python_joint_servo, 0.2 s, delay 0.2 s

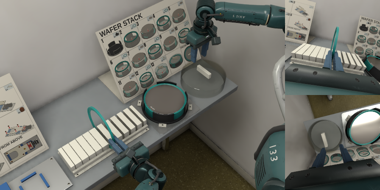R joints 100 51 -97 79 -84 91 -139, 535 -333 1041, 1 1 -100, 24 97 1, 44. L joints 84 40 -123 110 -28 -64 -57, 570 124 977, 96 -24 -12, -24 -97 0, 7. Torso joints 429. Base. Camera 83 564 1920, 42 -52 -74, -79 -61 -2
right.servo_j([1.745, 0.884, -1.699, 1.374, -1.462, 1.589, -2.420])
right.gripper.move(0.044)
left.servo_j([1.471, 0.692, -2.149, 1.922, -0.484, -1.113, -1.000])
left.gripper.move(0.007)
torso.move(0.429)
base.move(0.000, 0.000, 0.000)

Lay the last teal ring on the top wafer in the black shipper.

left.servo_j([1.485, 0.697, -2.143, 1.937, -0.466, -1.112, -1.015])
left.gripper.move(0.000)
